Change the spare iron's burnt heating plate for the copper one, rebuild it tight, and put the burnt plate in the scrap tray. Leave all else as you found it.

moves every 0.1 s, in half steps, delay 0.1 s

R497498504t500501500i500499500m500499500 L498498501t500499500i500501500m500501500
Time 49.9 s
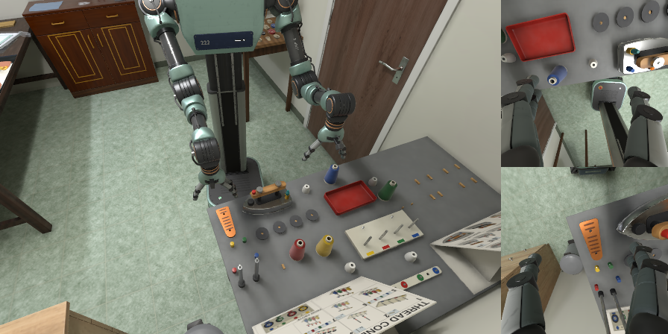C550 R469698384500600500599500514126t500425646i512574647m488574647e443637459 L572681417500600500401500486126t500575645i512426647m488426647e559649491

R470498499499504503500t500509500i500491500m500491500 L490498499495502498500t500491500i500509500m500509500
R426498491497512506500t500512500i500488500m500488500 L477496492485508497500t500488500i500512500m500512500
R397498491495516507500t500511500i500489500m500489500 L465496487485516497500t500489500i500511500m500511500
R393498497492518507500t500508499i500490499m500490499 L462494485493526495500t500491500i500511500m500511500
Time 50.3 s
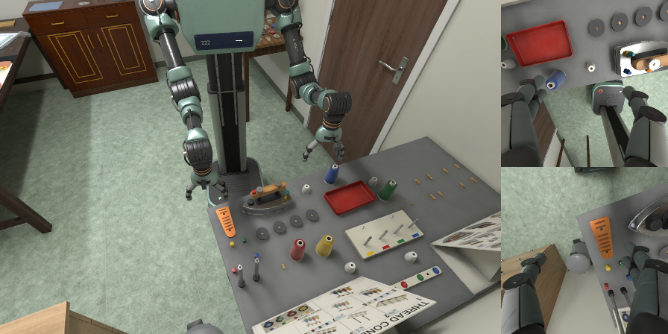C550 R459698382497600499600503509112t500435646i512564647m488564647e440639460 L570681415501600493401500490112t500566646i512436647m488436647e557651493

R398500506491518505500t500507500i500489500m500489500 L466496484497534495500t500493500i500511500m500511500
R407498517490518503500t500506500i500489500m500489500 L474496487498536497500t500494500i500511500m500511500
R414498527489518504500t500506500i500488500m500488500 L478496489498536497500t500494500i500511500m500511500
R425498537487516505500t500507500i500489500m500489500 L479496491498536497500t500494500i500511500m500511500
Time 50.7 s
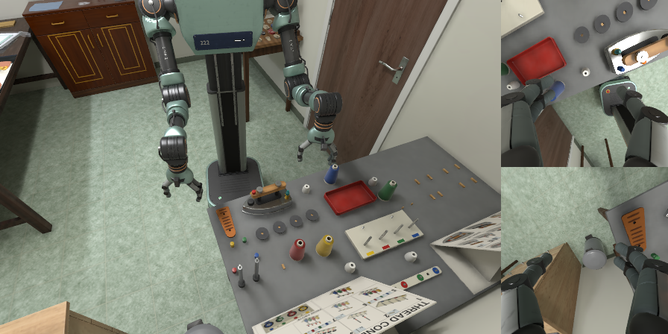C550 R438698384493599492600506495091t500443646i512551647m488551647e429647465 L563680412502600491401503514091t500557646i512448647m488448647e551652491

R431498545486514503500t500508500i500489500m500489500 L479496491498536497500t500493500i500511500m500511500
R436500554485514502500t500508500i500488500m500488500 L479496491501536497500t500492500i500512500m500512500
R446500560487512501500t500508500i500488500m500488500 L478496489503536496500t500491500i500512500m500512500
R455500564487508501500t500509500i500488500m500488500 L478496489503536496500t500491500i500512500m500512500
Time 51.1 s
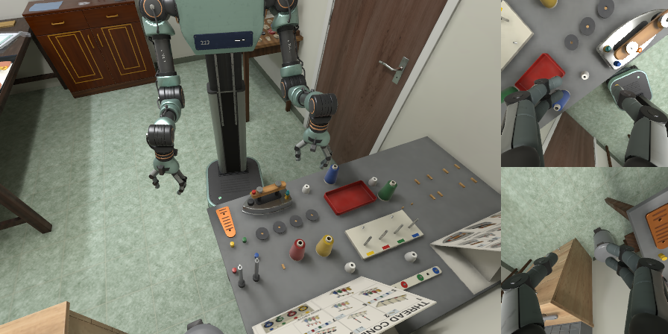C550 R424698394490598483598507483069t500452646i512538647m488538647e419657479 L559680409502600490409505540070t500549646i512461647m488461647e547652489

R464492568486508499500t500509500i500488500m500488500 L479496491503536496500t500491500i500512500m500512500
R474482574486506499500t500510500i500495500m500495500 L481496490503536496500t500491500i500506500m500506500
R482472574486504499500t500512500i500495500m500495500 L479494491501536497500t500489500i500506500m500506500
R487464576487502498500t500512500 L479496491501538497500t500488500
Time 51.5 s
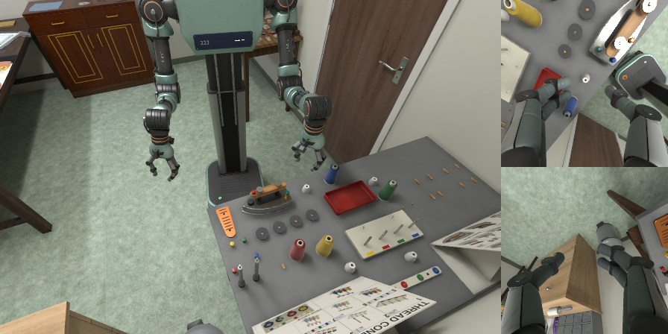C550 R417695408490596472597504478047t500463646i512527647m488527647e411663497 L554679407502600492423507564048t500538646i512473647m488473647e542650486

R493460570489500497500t500504499i500495499m500495499 L479496491501536497500t500499499
R497458568490500494500t500515495i500486496m500486496 L480496488503536498500t500489497i500509497m500509497
R500460562491500496500t500505499i500497499m500497499 L480496488503536498500t500495500i500500499m500500499
R503464555493500495500t500514497i500492498m500492498 L481496490501536497500t500490498i500506498m500506498
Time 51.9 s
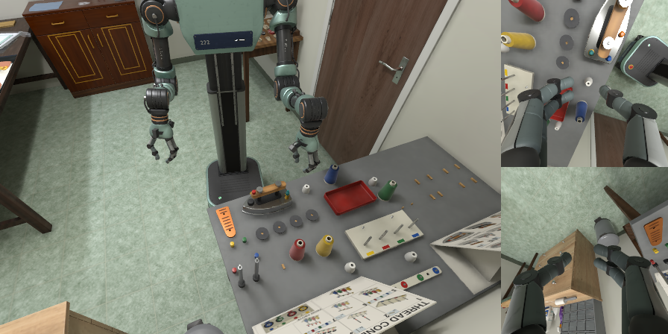C550 R415687423492593464597499477026t500475644i512519645m488519645e405664514 L549679404501600493444506582032t500528645i512479646m488479646e539649483

R505470545494500497500t500497502i500507502m500507502 L481496490501536497500t500484495i500510497m500510497
R503476535496500497500 L479496491503536498500t500501500i500497501m500497501
R504484523 L481496490504536500500t500505502
R501492511499500498500 L481496490504536500500
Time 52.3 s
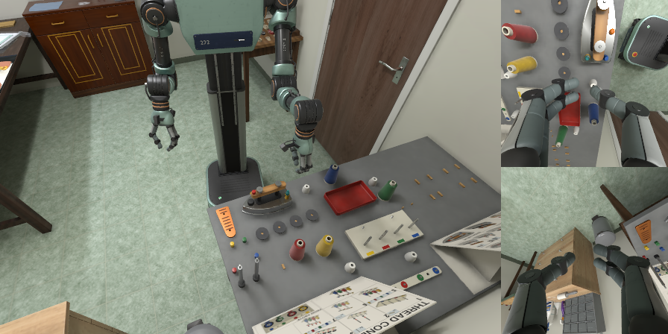C550 R416681432495592460597496477029t500476645i512522646m488522646e402663524 L545679402501600495469505595020t500519643i512482645m488482645e535647480

L484496491504530500500
L488498495507522501500
L493496499507512501500
L498496501
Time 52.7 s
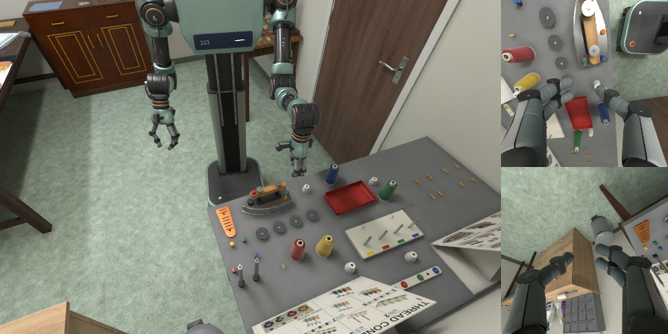C550 R416680432495591460597495477032t500475645i512524647m488524647e402663525 L542678400500600499488501599032t500525645i512476646m488476646e533644476

hold
hold
L499498503
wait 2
R499498503
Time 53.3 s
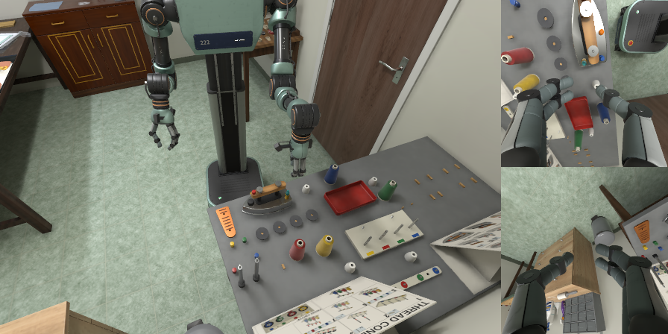C550 R416680432495591460597495477032t500475645i512524647m488524647e402663525 L542678400500600500489500599032t500525645i512476646m488476646e533643475

L500498504
hold
hold
hold
R499504503 L499504503
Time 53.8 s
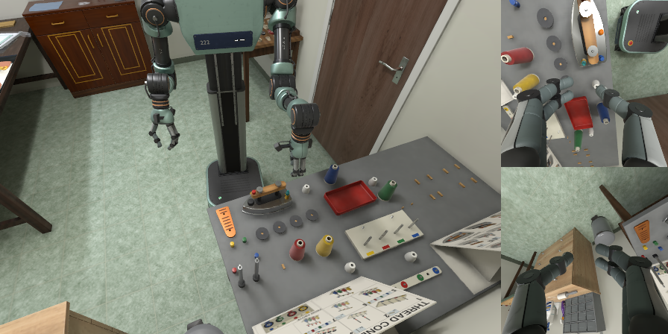C550 R416680432495591460597495477032t500475645i512524647m488524647e401662525 L542678400500600500489500599032t500525645i512476646m488476646e533643476

R499518503e503518498 L499518503e499516498
R501534502e503536498 L499534503e501534497
R501542502e503544498 L501542502e501542497
R501540502e501542497 L500538500e501540497
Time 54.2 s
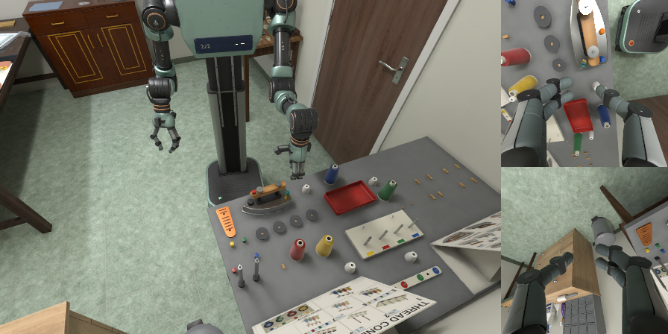C550 R416686432495591460597495477032t500475645i512524647m488524647e402666525 L542684400500600500489500599032t500525645i512476646m488476646e533647476

R499530503e501540493 L501530502e501536497
R499514503e501524493 L499514503e501522497
hold
hold
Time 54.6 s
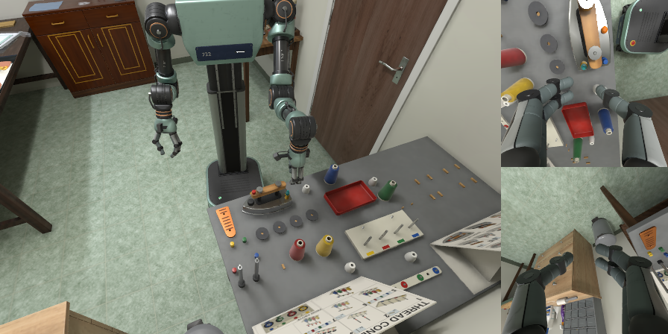C550 R416692432495591460597495477032t500475645i512524647m488524647e401674525 L542689400500600500489500599032t500525645i512476646m488476646e533655476

hold
hold
hold
B498504492
B493512477
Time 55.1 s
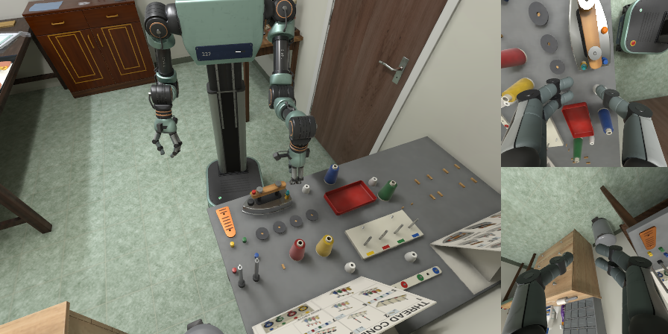C550 R416692432495591460597495477032t500475645i512524647m488524647e401674525 L541689400500600500489500599032t500525645i512476646m488476646e533655476

B488522460
B484529446
B483532440
B484531442
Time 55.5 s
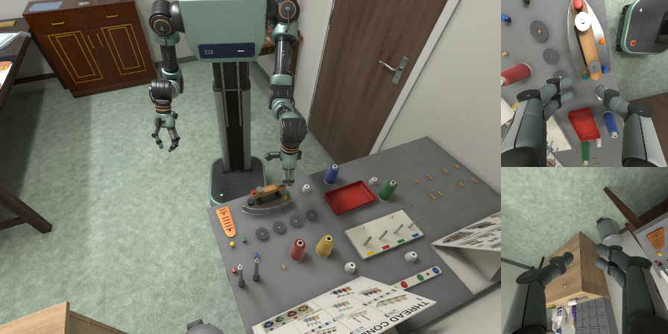C550 R412692447490591461593495465032t500475645i512524647m488524647e411674543 L531689399500600500502500600032t500525645i512476646m488476646e533655475

B486527449
B490518465
B495508482
hold
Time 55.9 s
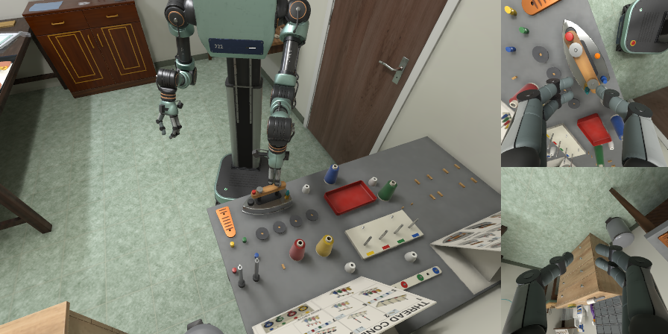C550 R410691462485591462588495453032t500475645i512524647m488524647e419674554 L523689399500600500514500599032t500525645i512476646m488476646e534654473

hold
hold
hold
hold
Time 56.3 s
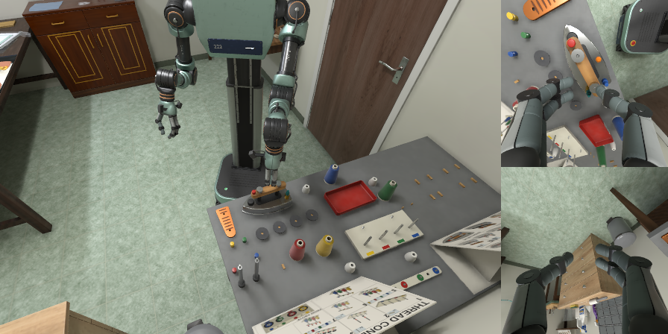C550 R409692462485591463588495453032t500475645i512524647m488524647e419674555 L521690398500600500515500599032t500525645i512476646m488476646e533654473

hold
hold
hold
hold
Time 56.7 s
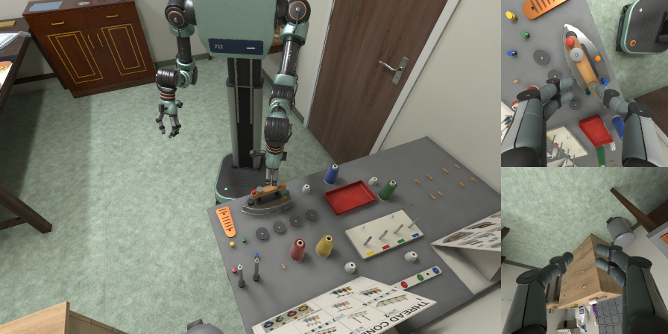C550 R409692462485591462588495453032t500475645i512524647m488524647e419674555 L522689398500600500515500599032t500525645i512476646m488476646e533655473

L502500503500516500500t500498500i500502500m500502500
L505500504500534500500t500495500i500504500m500504500
L507502505500558500500
L507504505500580500500t500495500i500504500m500504500
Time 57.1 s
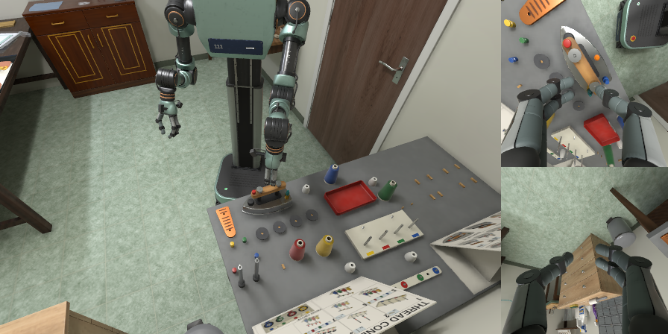C550 R409692462485591462588495453032t500475645i512524647m488524647e419674555 L522690398500600500527500596029t500524645i512477646m488477646e533655474

L508506507500594500500t500495500i500504500m500504500
L508506507500602500500t500495500i500504500m500504500
L510506506500606500500t500495500i500504500m500504500
L510504506500606500500t500495500i500504500m500504500
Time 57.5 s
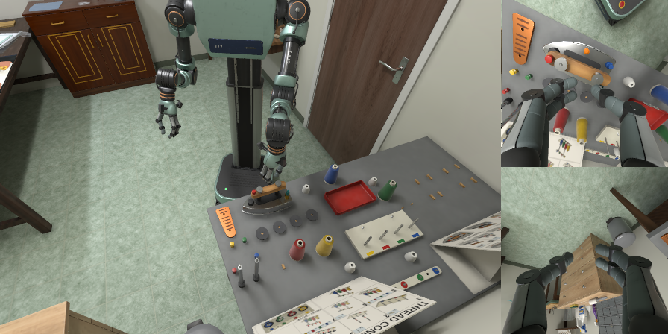C550 R409692462485591462588495453032t500475645i512524647m488524647e419674555 L524691399500600500581500559019t500518645i512482646m488482646e535656475

L511506508500608500500t500495500i500504500m500504500
L509506509500606500500t500496500i500504500m500504500
L508506507500606500500i500504500m500504500
L508504507500604500500t500499500i500500501m500500501
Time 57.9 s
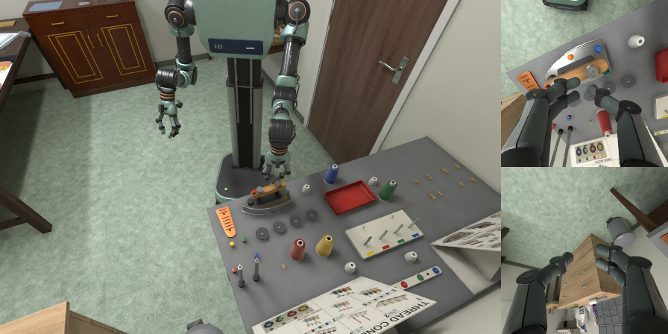C550 R409692462485591462588495453032t500475645i512524647m488524647e419674555 L526693400500600500599500483009t500512645i512486646m488486646e536657476

L510504506500606500500t500493497i500504498m500504498
L510506506500604500500t500499500i500503500m500503500
L509506504500592500500t500495498i500505498m500505498
L507504505500580500500t500492496i500508497m500508497
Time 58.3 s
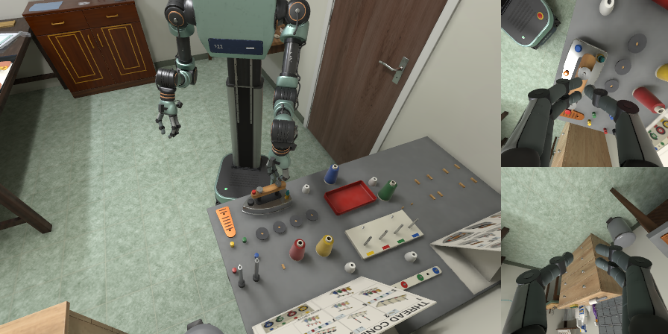C550 R409692462485591462588495453032t500475645i512524647m488524647e419674555 L527694401500600500558500419001t500508644i512490646m488490646e538658477

L506502506500558500500t500503501i500500501m500500501
L503500505500538500500
L501498502500518500500
hold
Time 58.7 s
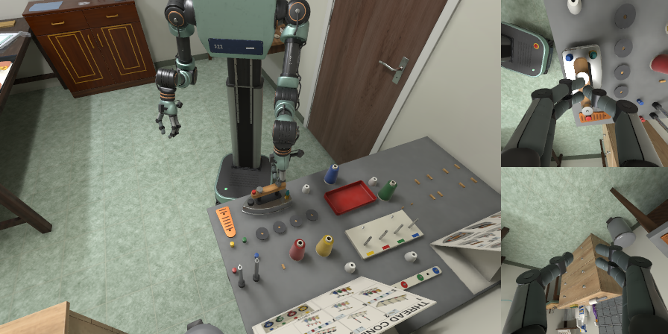C550 R409692462485591462588495453032t500475645i512524647m488524647e419674555 L529695402500600500516500401000t500508644i512492646m488492646e539659478

hold
hold
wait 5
L502506508
L504514511
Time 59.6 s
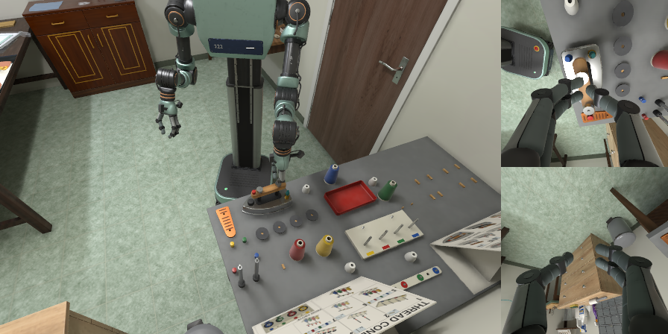C550 R409692462485591462588495453032t500475645i512524647m488524647e419674555 L529695402500600500514500401003t500511645i512491647m488491647e539659477

L503516510
L502512503
L501508502
hold
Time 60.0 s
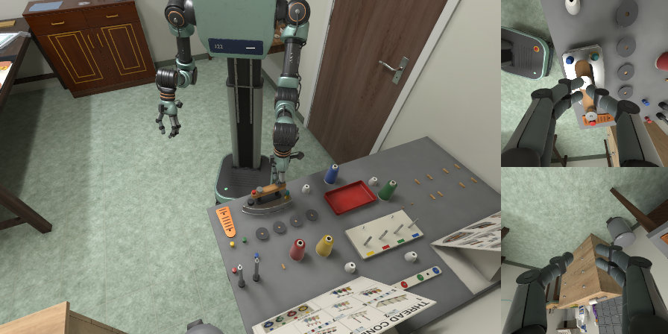C550 R409692462485591462588495453032t500475645i512524647m488524647e419674555 L529699403500600500514500401003t500511645i512491647m488491647e539660479

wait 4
L501496502
hold
hold
hold
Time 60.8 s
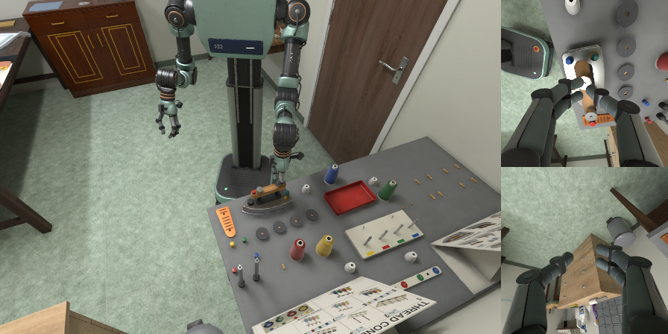C550 R409692462485591462588495453032t500475645i512524647m488524647e419674555 L529699403500600500514500401003t500511645i512491647m488491647e539660479

hold
L502502503
L501504502
L501504502
L499504503
L499504503
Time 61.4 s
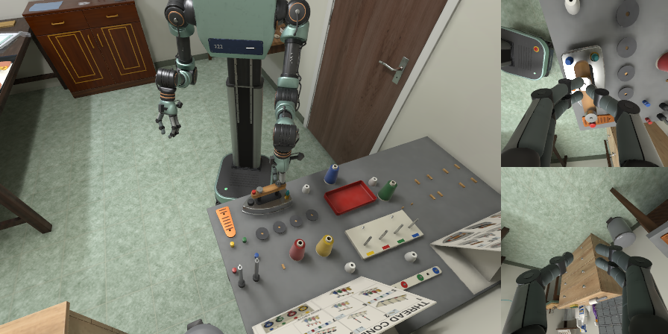C550 R409692462485591462588495453032t500475645i512524647m488524647e419674555 L529700403500600500514500401003t500511645i512491647m488491647e539660479

L501504502
L501504502
L501504502
L499504503
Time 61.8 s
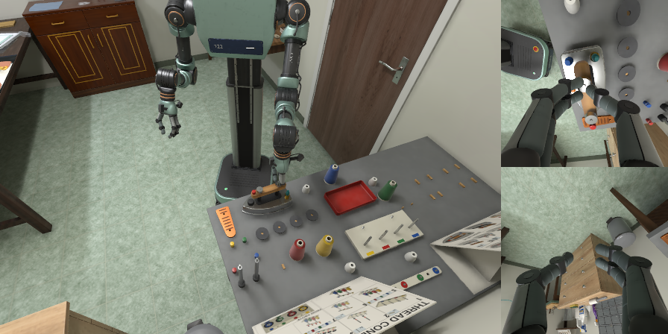C550 R409692462485591462588495453032t500475645i512524647m488524647e419674555 L529701403500600500514500401003t500511645i512491647m488491647e539661480

L501504502
L501504502
L501504502
L501506502
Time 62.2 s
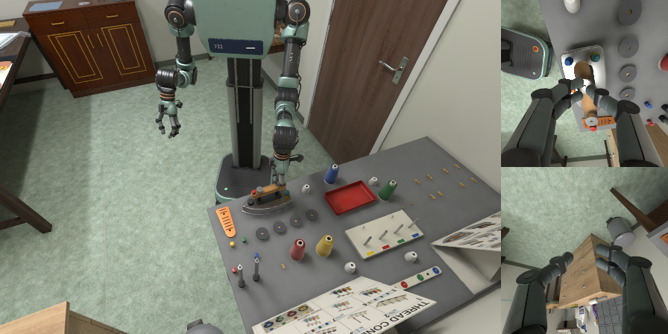C550 R409692462485591462588495453032t500475645i512524647m488524647e419674555 L529702403500600500514500401003t500511645i512491647m488491647e539661480

L501498502
Li500499500m500499500
hold
hold
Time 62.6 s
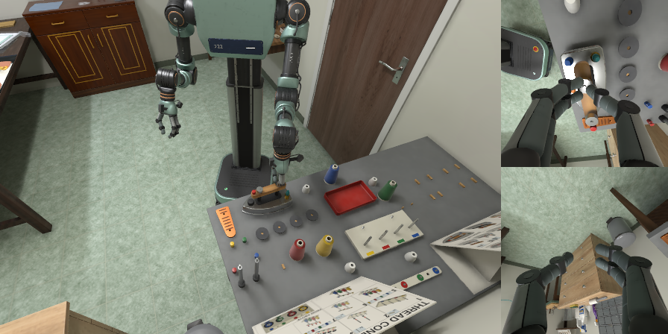C550 R409692462485591462588495453032t500475645i512524647m488524647e419674555 L529702403500600500514500401003t500511645i512491647m488491647e539661480

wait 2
L501504502
L501510502500492500500
L501510502500454500500
L501510502500412500500t500499500
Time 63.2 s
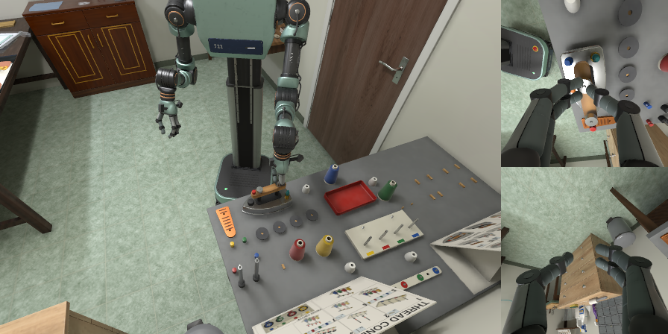C550 R409691462485591462588495453032t500475645i512524647m488524647e419674555 L529702403500600500516500401004t500511645i512491646m488490646e539661480

L500508500500390500500
L500508500500386500500t500495498i500501500m500502500
L500508500500384500500t500492497i500504499m500504499
L500508500500386500500t500491496i500505498m500505498
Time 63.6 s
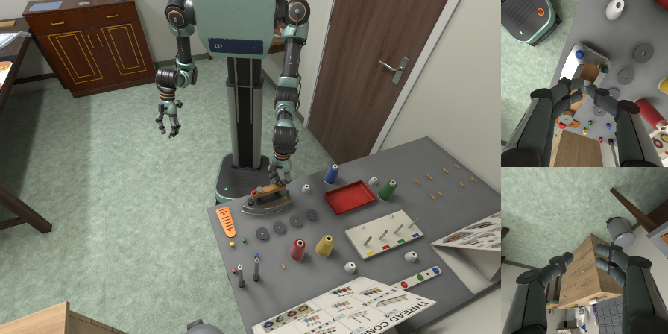C550 R409692462485591462588495453032t500475645i512524647m488524647e419674555 L529702403500600500578500438004t500512646i512491646m488490646e539661480

L500508500500386500500
L499506503500384500500t500493497i500502499m500503499
L497506506501384502500t500495498
L495504507501384502500
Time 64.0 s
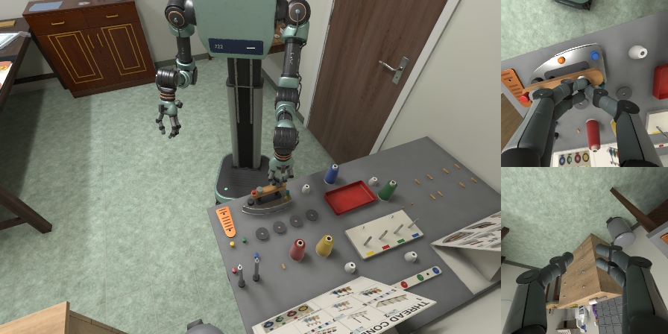C550 R410692462485591462588495453032t500475645i512524647m488524647e419674555 L530702402501600500596499528000t500509644i512496644m488495644e540661480

L494504506501386502500
L493504504499386503500i500499501m500499501
L494504501498384501500
L493504499498384501500
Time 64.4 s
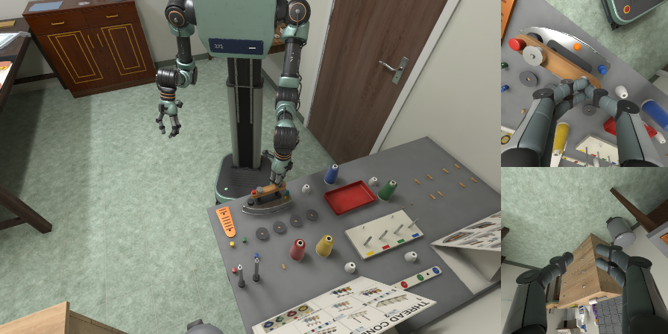C550 R410691462485591462588495453032t500475645i512524647m488524647e419674555 L530702403500600500553500585000t500509644i512496644m488495644e540661480

L495504498499384503500t500496499i500498501m500498501
L495504498499384503500t500497499
L496504497500386500500i500497501m500497501
L498504497500386500500t500498499i500497501
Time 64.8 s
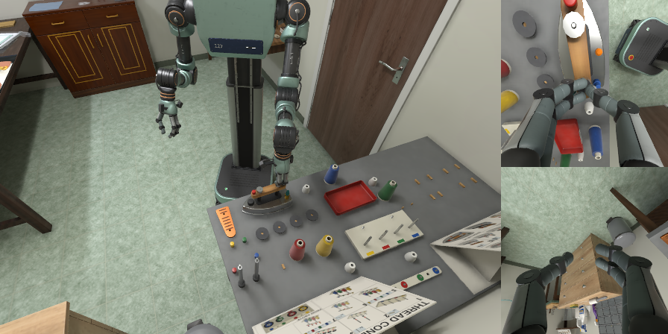C550 R409691463485591462588495453032t500475645i512524647m488524647e419674555 L529702404500600500460500592000t500509645i512496644m488495644e539661480

L498504497498386501500m500496501
L500504496497386499500m500497501
L501504497497384499500t500496499i500499501m500499501
L503504496500382500500t500494498i500501500m500501500
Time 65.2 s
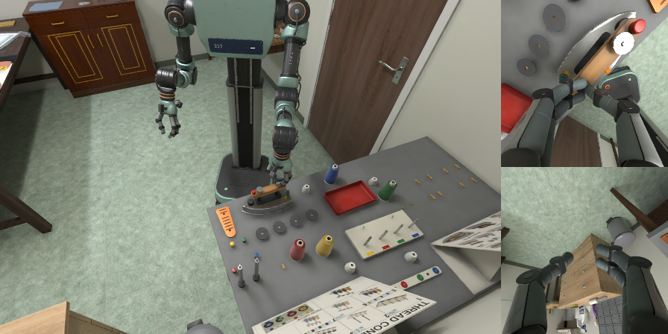C550 R409692462485591462588495453032t500475645i512524647m488524647e419674555 L529702404500600500409500542000t500510645i512495644m488494644e539661480

L503504498500384500500t500493497m500502500
L504506500500384500500t500494497m500501500
L504504500499382498500t500496498i500500501m500499500
L505504502499382498500i500499501
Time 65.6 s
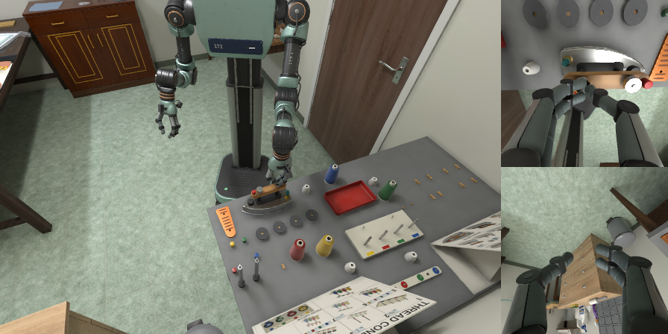C550 R409692462485591462588495453032t500475645i512524647m488524647e419674555 L528702403499600500408500460000t500509645i512495644m488495644e539661480

L505504502500388500500t500497499m500498501
L505504504500420500500
L505504504502464499500m500499501
hold
